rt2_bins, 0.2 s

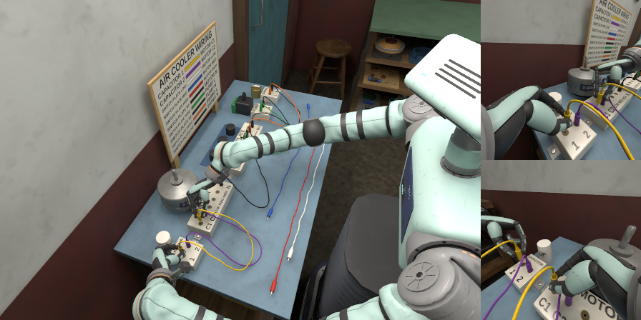R 624 105 840, -25 63 -74, 96 26 -11, 2, tips 11 27 105, 13 46 106, 6 37 55. L 620 227 841, -20 -71 -68, -96 28 -2, 1, tips 13 -31 104, 13 -51 106, 6 -38 55. Base. Camera 329 489 1581, 25 -63 -74, -93 -35 -2

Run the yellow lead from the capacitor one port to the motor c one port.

0 128 128 123 128 128 128 255 128 128 128 128 128 128 128 128 128 128 128 123 128 128 128 255 128 128 128 128 128 128 128 128 128 128 128 128
